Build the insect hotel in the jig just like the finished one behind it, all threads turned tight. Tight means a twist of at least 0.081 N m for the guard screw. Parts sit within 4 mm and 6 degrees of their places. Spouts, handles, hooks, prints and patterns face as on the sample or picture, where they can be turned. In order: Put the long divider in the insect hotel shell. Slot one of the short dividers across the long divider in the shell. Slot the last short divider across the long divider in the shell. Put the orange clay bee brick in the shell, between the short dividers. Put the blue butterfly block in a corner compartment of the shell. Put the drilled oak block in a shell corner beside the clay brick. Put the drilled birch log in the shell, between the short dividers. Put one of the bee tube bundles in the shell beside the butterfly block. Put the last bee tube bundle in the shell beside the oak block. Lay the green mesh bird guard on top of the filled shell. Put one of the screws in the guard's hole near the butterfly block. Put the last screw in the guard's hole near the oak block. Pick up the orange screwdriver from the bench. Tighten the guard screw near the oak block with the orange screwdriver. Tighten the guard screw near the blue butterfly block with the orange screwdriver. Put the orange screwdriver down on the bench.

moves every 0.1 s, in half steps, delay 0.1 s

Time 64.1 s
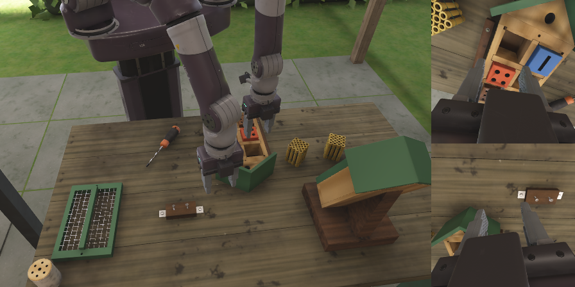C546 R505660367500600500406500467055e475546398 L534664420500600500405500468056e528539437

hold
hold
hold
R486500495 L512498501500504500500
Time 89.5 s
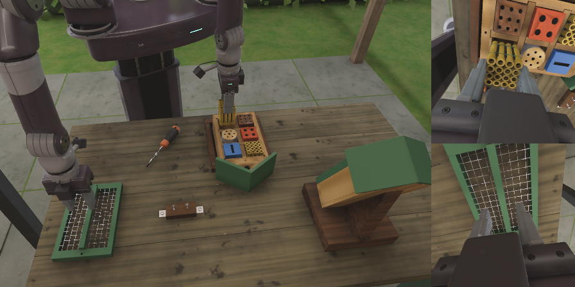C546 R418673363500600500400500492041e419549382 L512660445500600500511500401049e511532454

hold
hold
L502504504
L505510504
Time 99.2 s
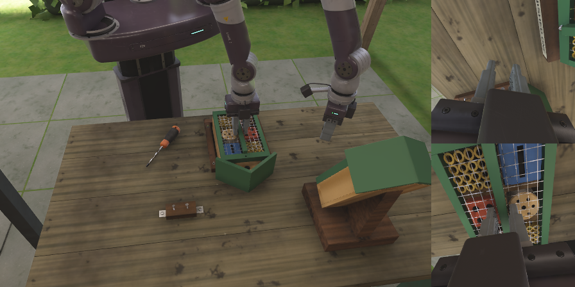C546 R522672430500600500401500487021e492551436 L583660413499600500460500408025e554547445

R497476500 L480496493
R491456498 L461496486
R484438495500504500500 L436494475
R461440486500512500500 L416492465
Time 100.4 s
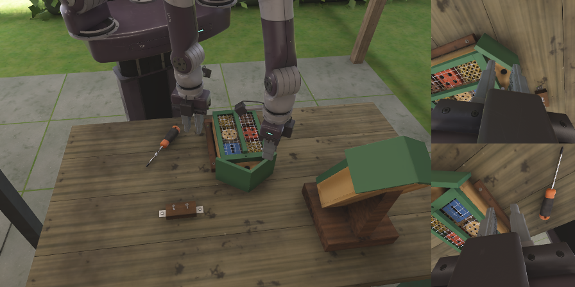C546 R481656414501600500405501532024e470530420 L534659392501600500460501408025e523544430

R389500458500536500500 L398506457
R390502456500536500500 L399508455
R390502456500536500500 L399512458
R389504458499536502500 L399514455
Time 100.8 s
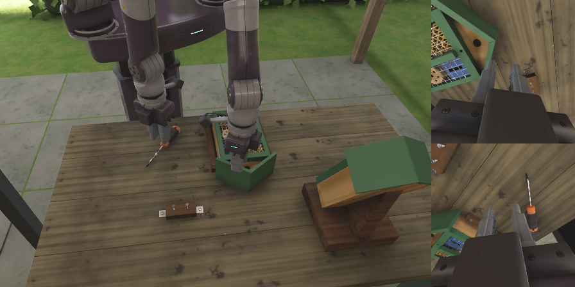C546 R458657404501600500417501555027e455529407 L513661382501600500460501408025e509548425

R391506459499536502500 L400514456
R395506460499534502500 L404516459
R401506462499532504500 L409522462
R421506469499526504500 L425532470
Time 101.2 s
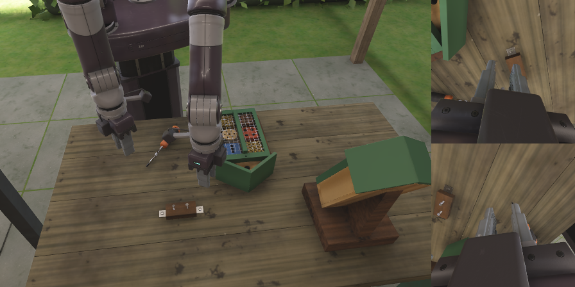C546 R439658397502600500431501572027e440530399 L495664374501600501460501408025e500555423

R448502479499518502500 L451544479
R472500491499510502500 L474546488
R490500497 L489538494
L496524499
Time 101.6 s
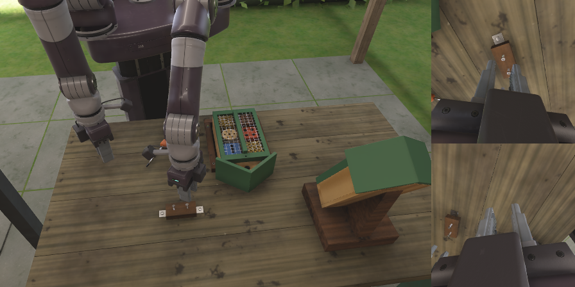C546 R429659393500600500440500580027e428531396 L485674370501600501460501408025e493570421

L499510502
hold
hold
hold
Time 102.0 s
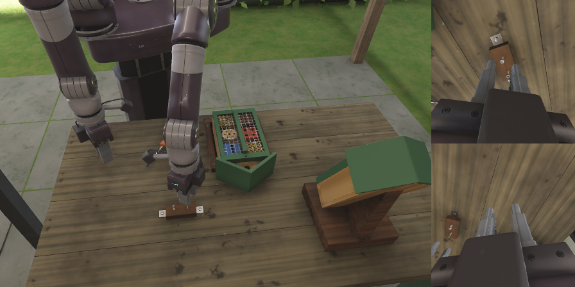C546 R429659393500600500440500580027e428532396 L485676370500600500460500408025e492571421

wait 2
R505498504 L503498502
hold
R502498504
hold
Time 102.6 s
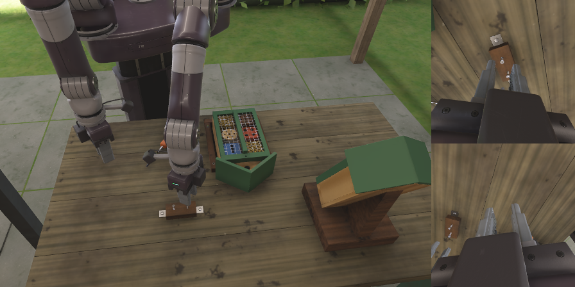C546 R429659393500600500439500580027e429532396 L485676370500600500460500408025e493571421

hold
L500512503500498500500
L502526504
L501536506
L500538503
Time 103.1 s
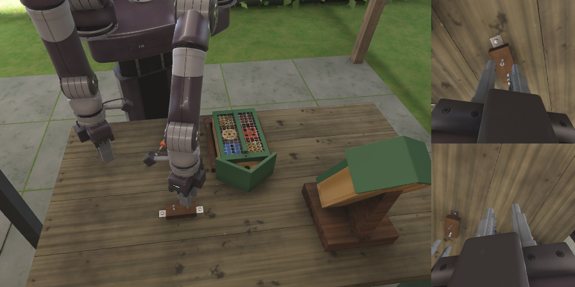C546 R429659393500600500440500580027e429532396 L486679370500600500461500408025e493576421

L500532503
L500522503
L500512503
hold
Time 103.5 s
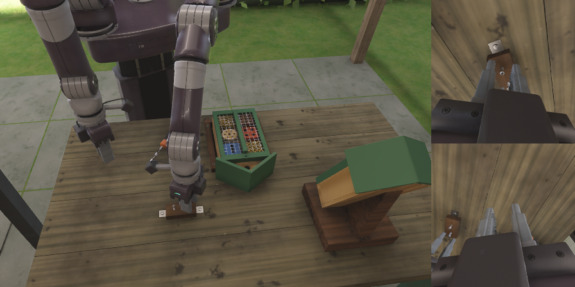C546 R429659393500600500439500580027e429532396 L486686370500600501461501408025e493583422

hold
L500498503500500500482
hold
hold
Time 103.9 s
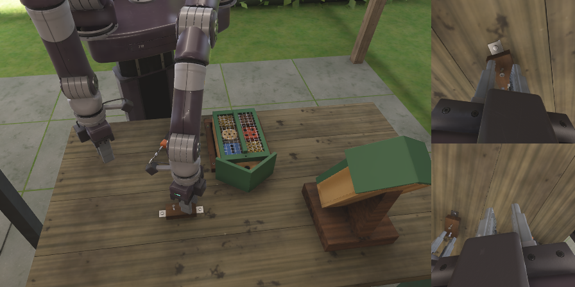C546 R429659393500600500439500580027e429532396 L485686370500600500461501408008e493583422

hold
hold
L500498503500500500497
L500498503500500500506
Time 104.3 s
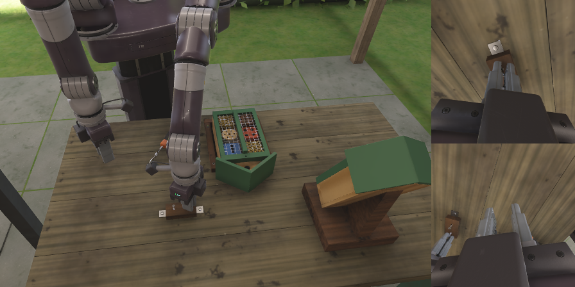C546 R429659393500600500439500580027e429532396 L485686370500600501461501408007e493583422

hold
hold
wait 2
L500484503
L500468503
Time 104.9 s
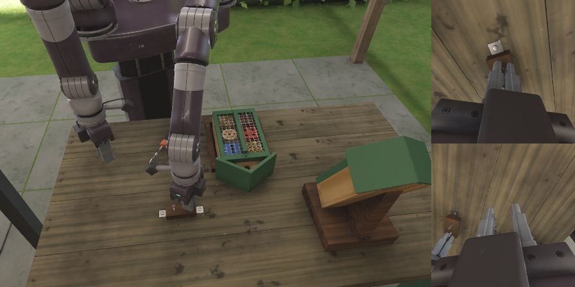C546 R429659393500600500439500580027e429532396 L485686370500600501461501408007e493582422

L500444503
L501424506
L502410504
L505410506
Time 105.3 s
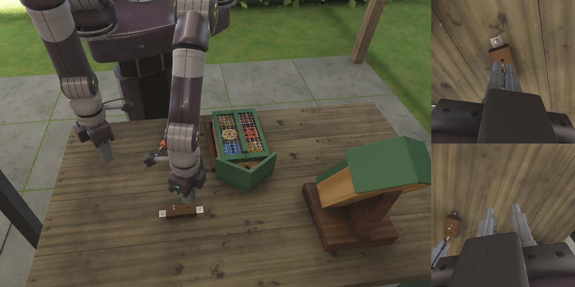C546 R429659393500600500439500580027e429532396 L485674370500600500461500408007e493567422

L512424514500508500500
L520440520500516500500
L535462531502524501500
L546478539503532500500
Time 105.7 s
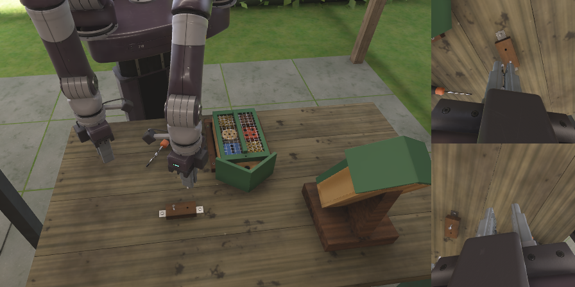C546 R429659393500600500439500580027e429532396 L488659372500600499454499411007e495552424

L551490542501536498500
L552494544500538500500
L552496544500540500500
L551496542500538500500
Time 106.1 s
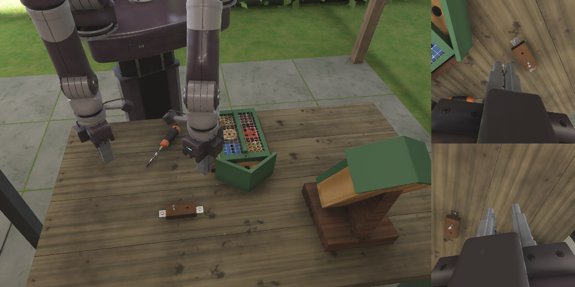C546 R429659393500600500439500580027e429532396 L499657381500600500432499427007e502545426

L551498542501538498500
L552500544501538498500
L551500542500538500500
L551500542500538500500
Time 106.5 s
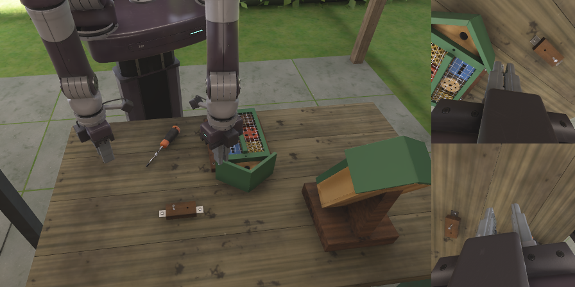C546 R429659393500600500439500580027e429532396 L510657389500600500414500449007e508541429

L551502542500538500500
L549504541501538498500
L547510540501536498500
L543514536500532500500
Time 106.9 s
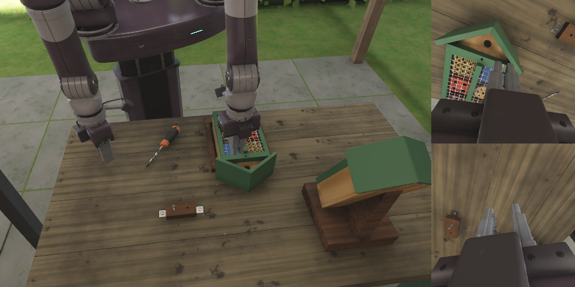C546 R429659393500600500440500580027e429532396 L520658398500600500403500474007e515539432

L531524528500522500500
L520528517501512498500
L510520510
hold
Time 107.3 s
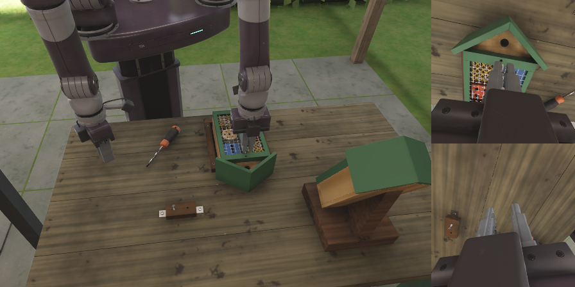C546 R429659393500600500440500580027e429532396 L526663402500600501401500488007e519543431

hold
hold
hold
L500502500499500502500
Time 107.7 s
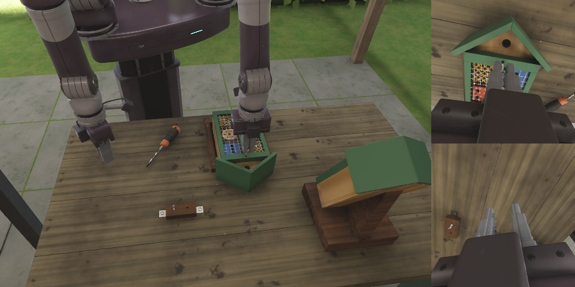C546 R429659393500600500439500580027e429532396 L526664403501600501401501488007e519543431

L501506498
L501508498
L500510500
L499510502
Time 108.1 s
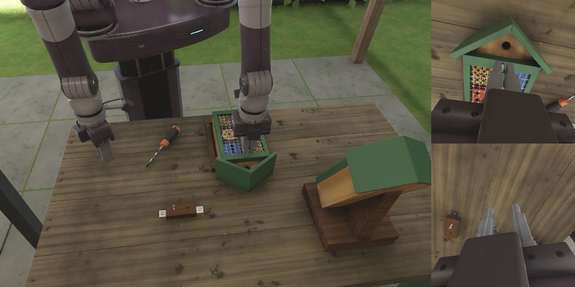C546 R429659393500600500439500580027e429532396 L526666402500600500401500488007e519544431

L499508502
hold
L500500503
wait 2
L500504503
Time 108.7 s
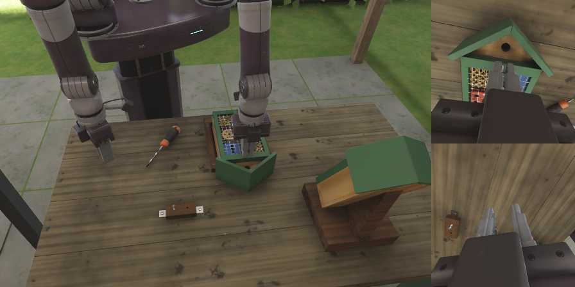C546 R429659393500600500439500580027e429532396 L526667402500600500401500488007e519546430

L500510503
L499514502
L499514502
L499512502
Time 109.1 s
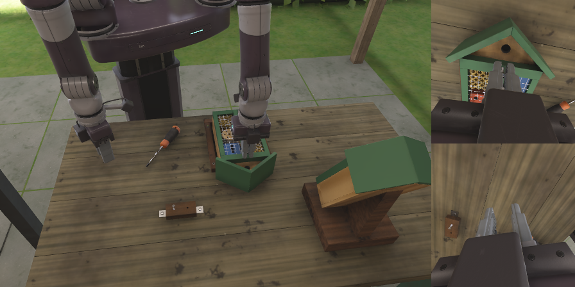C546 R429659393500600500439500580027e429532396 L526670402500600500401500488007e520548430

L500508503
L500504503
hold
hold
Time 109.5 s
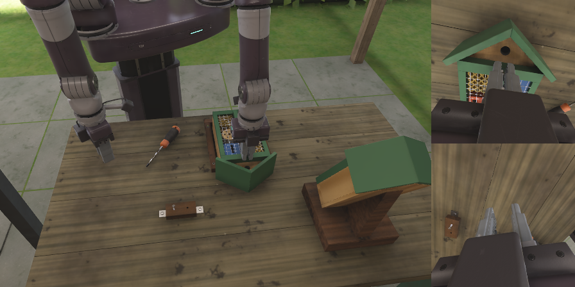C546 R429659393500600500439500580027e429532396 L526671402500600500401500488007e520549429

L500504503500500500510
L500504503500500500509
hold
hold
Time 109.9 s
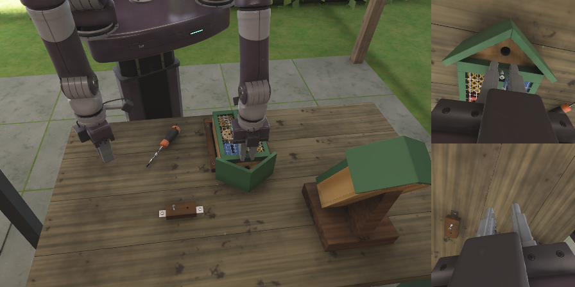C546 R429659393500600500439500580027e429532396 L526671402500600500401500488016e520549429

R500498503 L499496504
R508500499 L499488504
R523504492 L500474503
R543508482e539510484 L502454501e498484506
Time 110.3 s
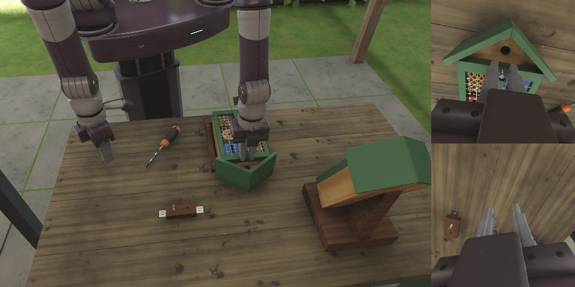C546 R431659392500600500439500580027e431532396 L525670402500600500401500488016e519547430

R560512472e527506487 L502440501e498450516
R577518467 L500446500
R585522463 L499462504
R590524462 L500480503
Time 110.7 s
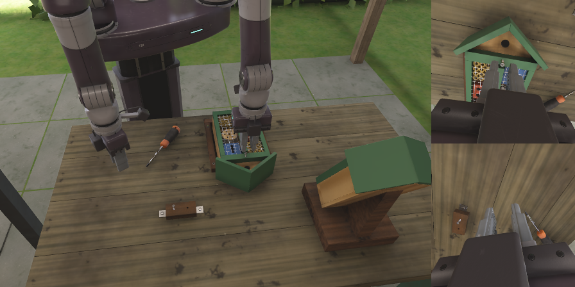C546 R444662386500600500439500580027e443537395 L526659402500600500401500488016e519538433

R590526459
R590530459
R589532461
R579528467
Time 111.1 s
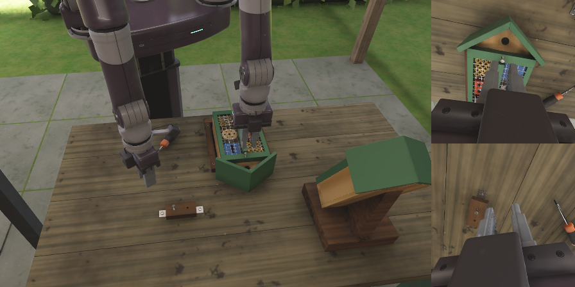C546 R462669377499600500440499580027e455545393 L526658402500600500401500488016e519538433

R567524470
R548518478
R530512487
R514504495
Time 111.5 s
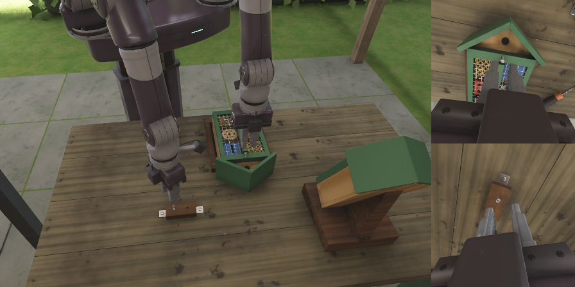C546 R475674371499600500439499580027e461552393 L526658402500600500401500488016e519538433

hold
hold
hold
hold
hold
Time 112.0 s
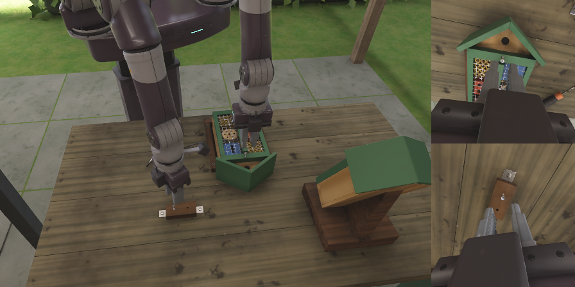C546 R476674371500600500439500580027e461552393 L526658402500600500401500488016e519538433

R497498500 L499500502
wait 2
L499498502
hold
R499500502
R499512502
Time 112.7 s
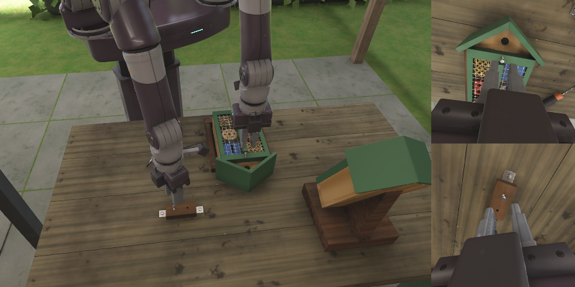C546 R476674371500600500439500580027e461552393 L526658402500600500401500488016e519538433

R498526503
R499536502
R498540503500502500500
R499534502
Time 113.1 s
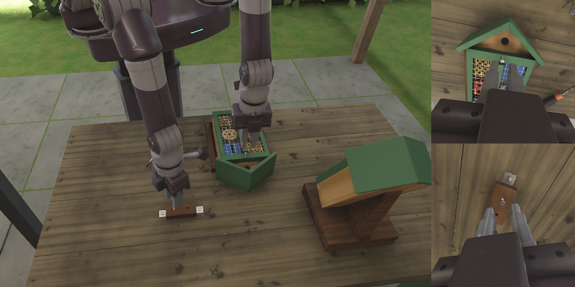C546 R476681371500600500440500580027e462559392 L526658402500600500401500488016e519538433

R500524503
R500510503
hold
R499498502
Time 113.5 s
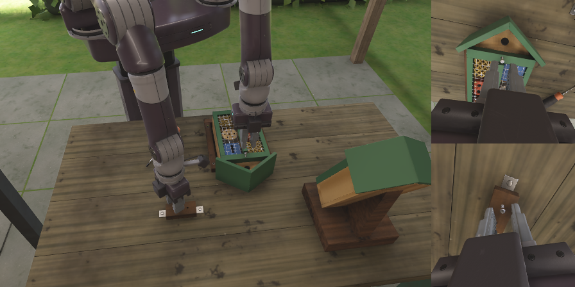C546 R476685371500600500440500580027e462562391 L526658402500600500401500488016e519538433

R499498502498500499480
L499498502
hold
hold
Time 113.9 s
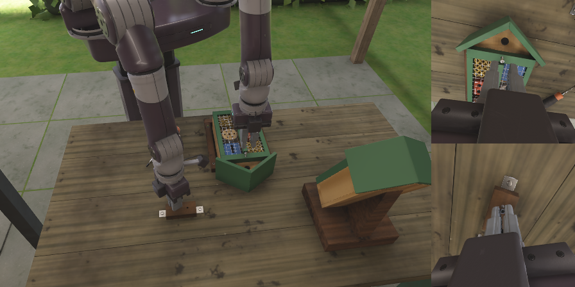C546 R475685371500600500440501580008e462562391 L526658402500600500401500488016e519538433

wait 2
R500488500
R499476502
R500454503
R499438504
